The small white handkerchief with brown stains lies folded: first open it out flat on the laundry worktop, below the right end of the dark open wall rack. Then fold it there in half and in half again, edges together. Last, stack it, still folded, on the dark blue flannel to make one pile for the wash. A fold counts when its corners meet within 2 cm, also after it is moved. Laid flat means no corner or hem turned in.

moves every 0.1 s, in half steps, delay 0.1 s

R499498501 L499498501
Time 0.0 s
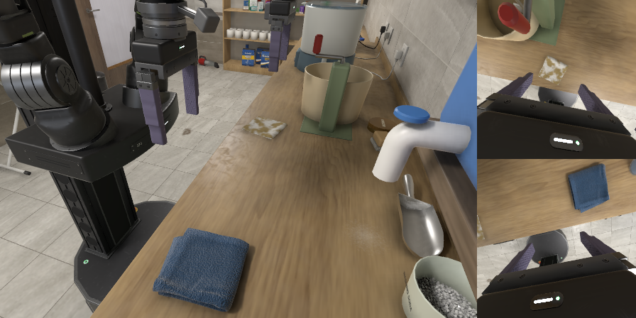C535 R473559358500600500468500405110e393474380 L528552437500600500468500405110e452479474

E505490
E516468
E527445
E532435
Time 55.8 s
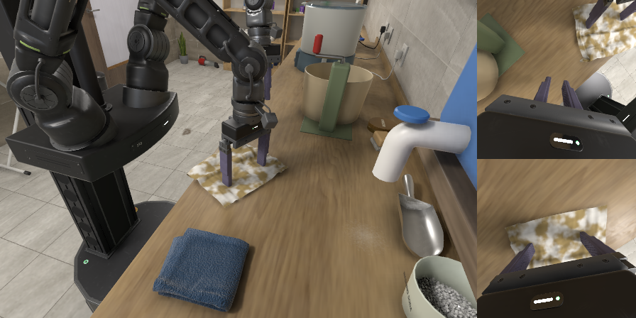C535 R506603381500600500430500429110e436487383 L519581444507596475404500472029e450480503

R476502514501474502500
R477502513500478500500
R475502513500480500500
R472502512500482500500
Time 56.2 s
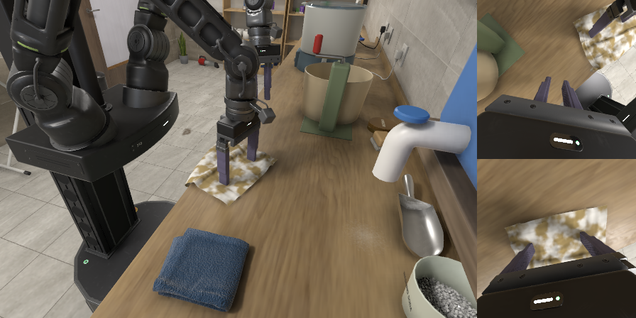C535 R502603384500600500445500417110e433485382 L519581444507596475404500472029e450479503

R470502513500484500500
R469502514501486502500
R467502513501486502500
R469502512500488500500
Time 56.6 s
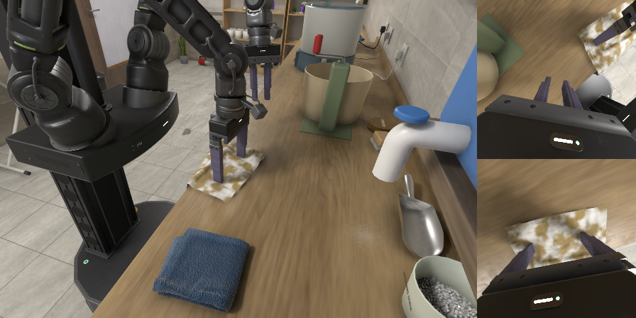C535 R496603386500600500455500410110e429483382 L519581444507596475404500472029e450480503

R474502511500490500500
R478502508500492500500
hold
R493502500
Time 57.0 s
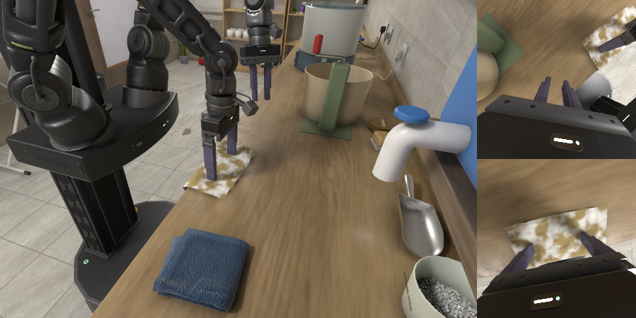C535 R491603389501600500463500407110e426481381 L519581444507596475404500472029e450480503

hold
hold
hold
hold
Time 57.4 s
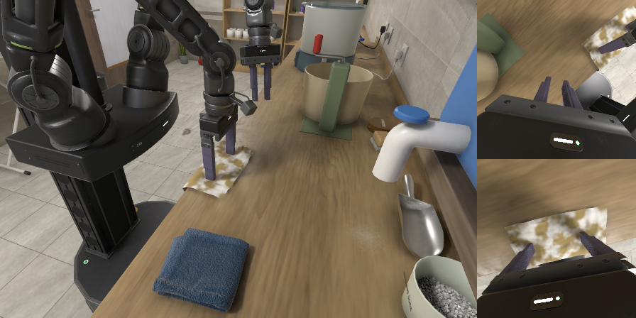C535 R491603389500600500463500407110e426481381 L519581444507596475404500472029e450480503

hold
hold
hold
hold
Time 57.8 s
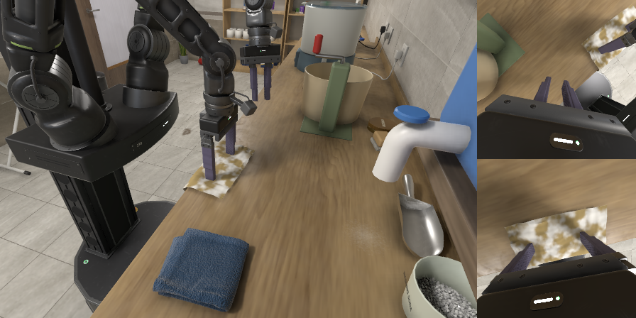C535 R491603389500600500463500407110e426481381 L519581444507596475404500472029e450480503

hold
R506502498
R515502494501498502500
R526502492
R529502490500498500500
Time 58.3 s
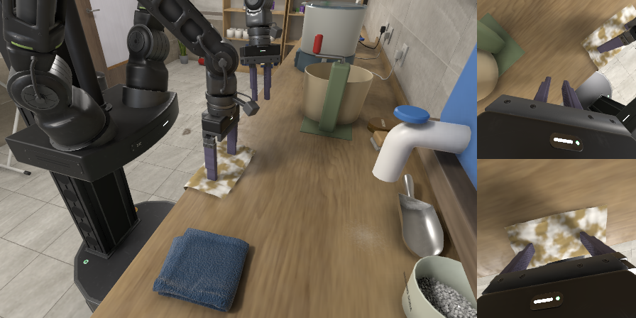C535 R492603388500600500464500407110e427482381 L519581444507596475404500472029e450480503

R529502490
R529502492
R529502492499498498500
R528502491
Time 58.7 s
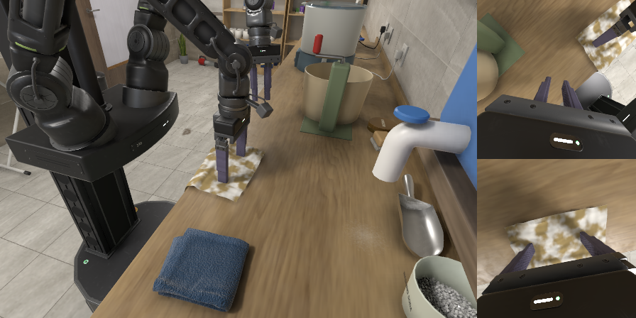C535 R499603387499600500465500407110e432484381 L519581444507596475404500472029e450480503

R528502491500498500500
R528502491500498500500
R526502492
R527502493499498498500
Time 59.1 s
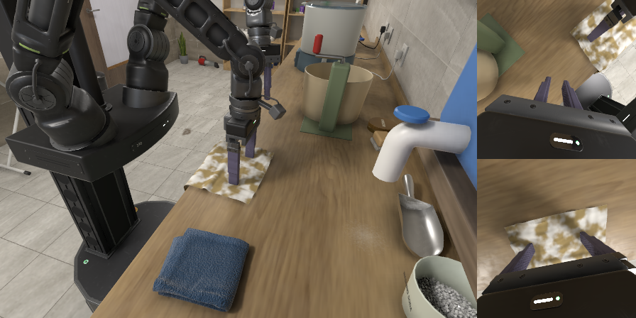C535 R505603385499600500466500406110e436487381 L519581444507596475404500472029e450480503

R527502493
R528502491500498500500
R529502490500498500500
R530502491
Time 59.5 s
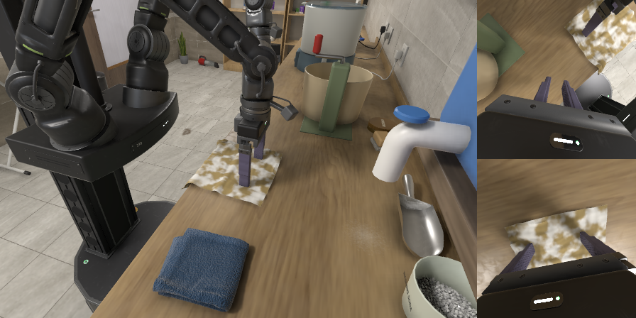C535 R511603383500600500467500405110e440490382 L519581444507596475404500472029e450480503

R533502492500498500500
R536502489
R538502488499498498500
R538502488
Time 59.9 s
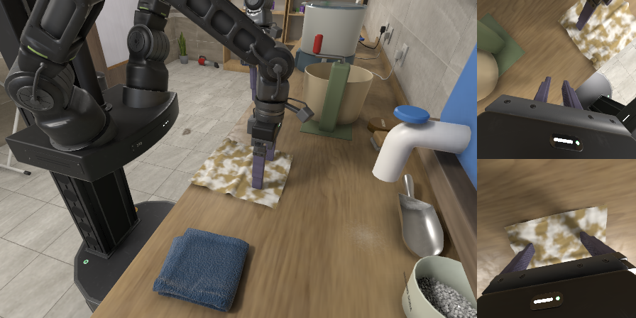C535 R518603382499600500469500405110e445494382 L519581444507596475404500472029e450479503

R532502490
R525502490500498500500
R513502494
hold
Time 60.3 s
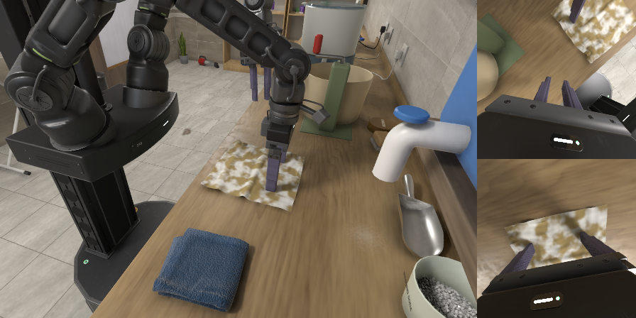C535 R526603380500600500470500405110e450499381 L519581444507596475404500472029e450479503

hold
R500486500 L495506479506512501494
R500472500 L493514454511526502489
R499464498 L490520439514536503500
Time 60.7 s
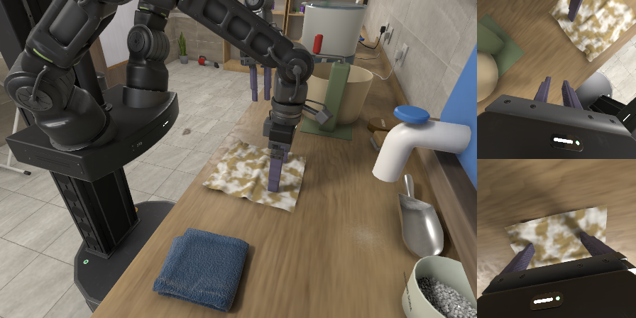C535 R527602379500600500470500405110e450499381 L519581442506597476403500475029e451480502

R498464497500500500487 L489522435516540501483
R497468485 L489522435514536500500
R500474471500500500474 L488524438513534498500
R502476450 L488526440512530496500
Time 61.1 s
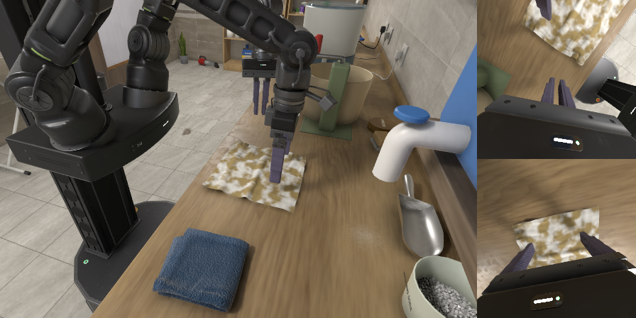C535 R527595378500600500470500405110e448497381 L517586428499599486400499503012e462483491

R502478436500500500469 L488526440510526498500
R502482426 L486526441510522498500
R502484426500500500474 L488528448509520496500
R501486434 L492528460508516497500
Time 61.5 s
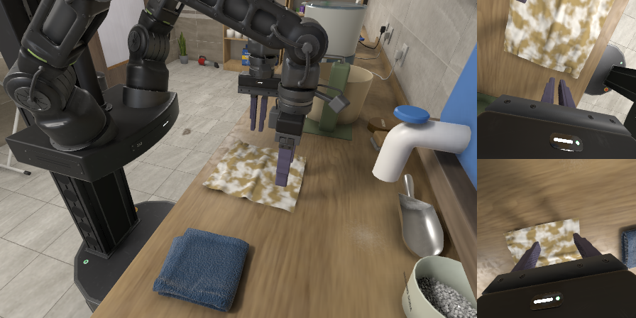C535 R528591365500600500470500405075e448498376 L514593415498600496403499524012e469488479

R500488451 L492526474503510498500
R499494474 L495528489502504499500
R498496494 L497528499
L500524500
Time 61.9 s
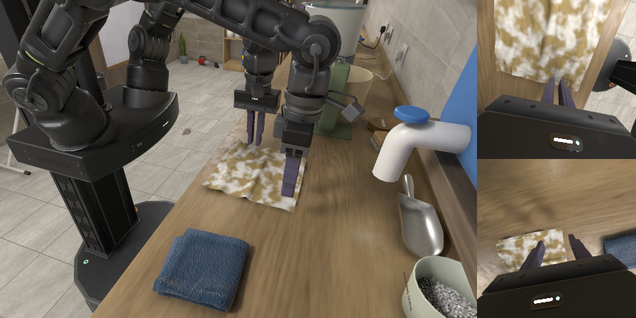C535 R528589353500600500470500405058e448500371 L513599409500600500405500532012e472491471

L499520503499500498510
L497510502
L494502502500500500519
L492500503
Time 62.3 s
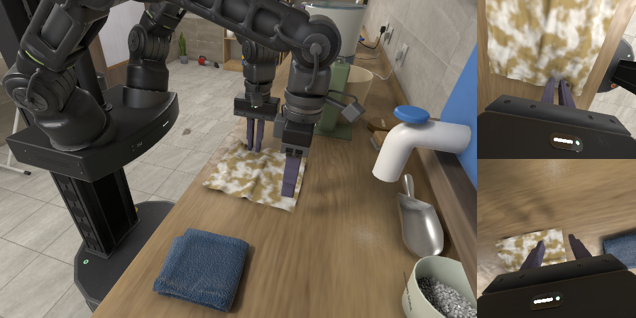C535 R528588353500600500470500405058e448500371 L513603409500600500405500532012e473492470

L489500505500500500519
L487500506
L485500506500500500511
L483500507
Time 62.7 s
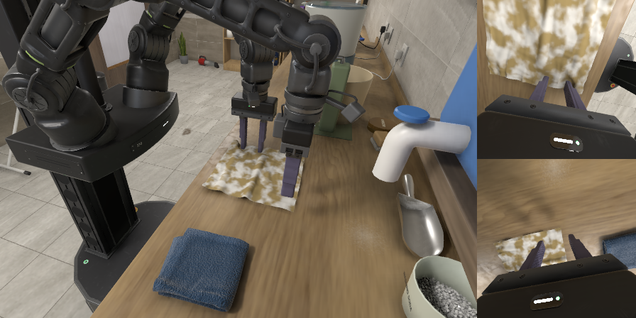C535 R528588354500600500470500405058e448500371 L511603409500600500405500532039e473491471

L485500506498500501510
L485500506
L485500506500500500510
L485500506
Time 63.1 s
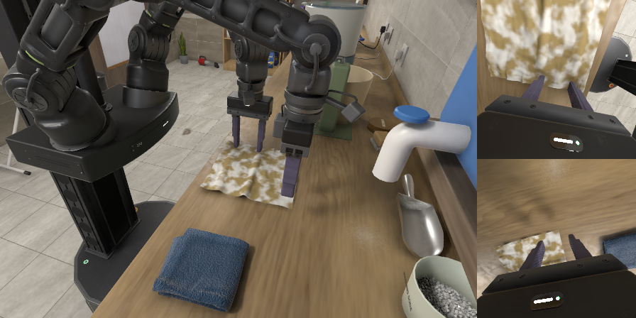C535 R528588354500600500470500405058e448500371 L509603410500600500405500532057e471490472

L488500504500500500510
L491500501
L494498502
L495488503
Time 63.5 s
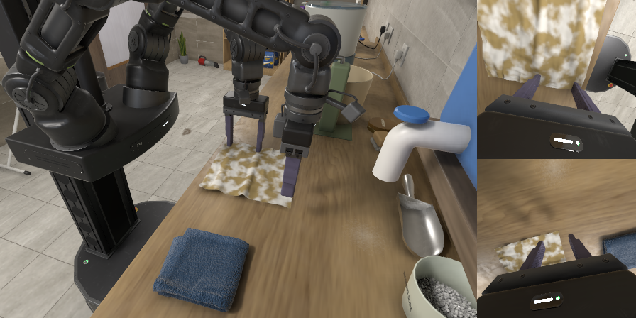C535 R528588354500600500470500405058e448500371 L506603411500600500405500532076e470489473

L497476502
L497464499
L498460501500498500496
L498464508498490501500
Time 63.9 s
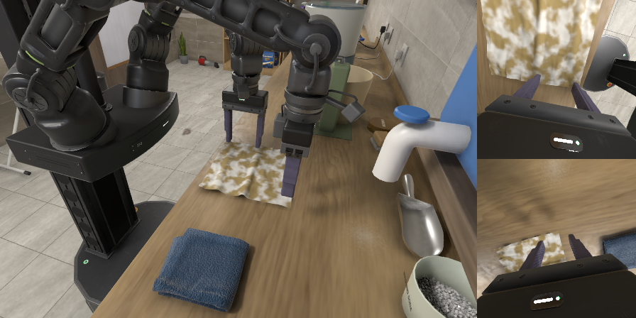C535 R528588354500600500470500405058e448500371 L505599411500600500405500532076e469488475

L499468516494480502491
L497470527490468502500
L496472537484456501496
L497476541481450501500
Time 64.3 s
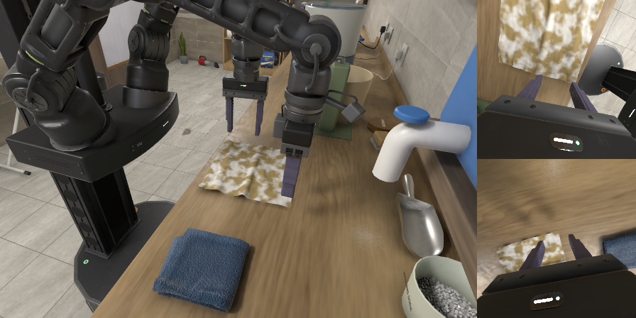C535 R528589354500600500470500405058e448500371 L505592414499600495402500517067e464484481

L495478542483448500495
L495480535484454499500
L496484529487466499500
L497492517494482499500
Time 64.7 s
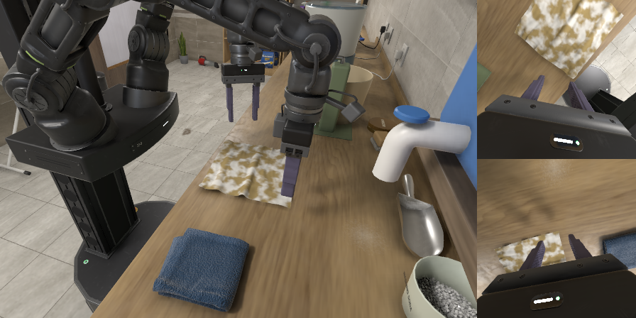C535 R528588354500600500470500405058e448500371 L505587423504598482402500480058e455480493

hold
R499500498 L500498500500500500500
hold
hold
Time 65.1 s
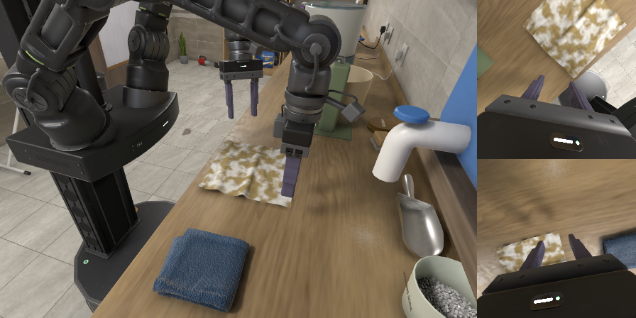C535 R528589354500600500470500405058e448500371 L505586425506598480404500472058e452479496

hold
hold
R500498507 L489500488499488498500
R503500515500498500500 L480502475497474499500
R504500519500496500500 L476502465494466499500
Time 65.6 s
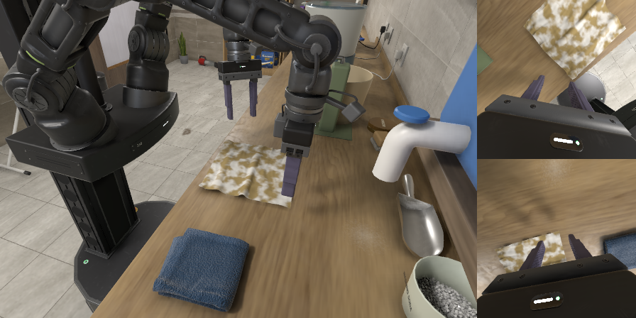C535 R529589354500600500470500405058e448500372 L503586423508598479406500466058e452479496

R504500519500496500500 L474504462495464496500
R505502521499496498500 L473504458495462496500
R506502523499496498500e507502517 L473506458495458496500
R505502525 L475506457496458498500
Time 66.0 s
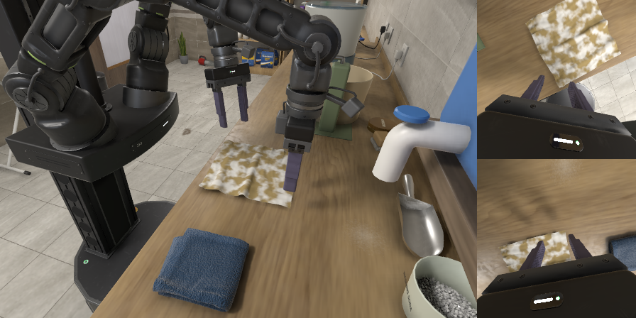C535 R530589359500600500473500404058e449500373 L498587414516597479419500441058e451478492

R508504529500498500500 L477506453497458499500
R509508535 L479512449499458498500
R508512540 L481516445499456498500
R509518548 L483520441500456500500
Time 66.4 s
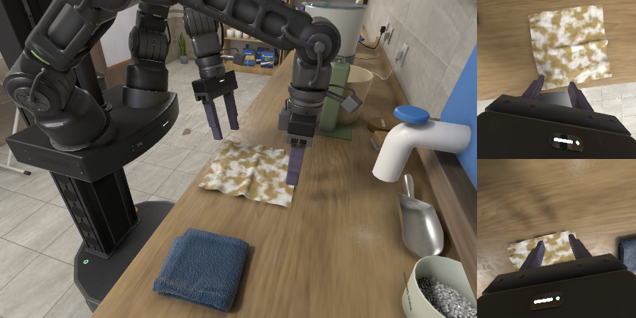C535 R532591366500600500474500403058e451501377 L494590403523596485442501418058e451478482

R511522551 L483524441500456500500e494514414
R509522545 L486522449497462499500
R506516537 L489516459497470499500
R503508522 L494510477500484500500
